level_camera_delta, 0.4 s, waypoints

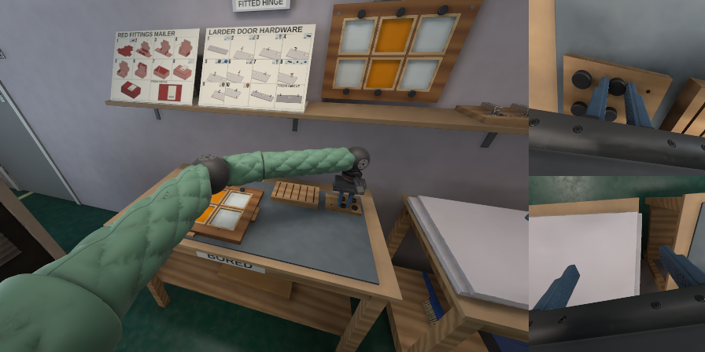R 594 280 276, 0 100 0, -99 0 10, 110. L 321 529 615, 0 100 0, -96 0 27, 23. Base. Head 6 32. Camera 566, 0 54 84, 100 1 0

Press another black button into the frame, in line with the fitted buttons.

R500500500 L472466508500500499477 B500500500
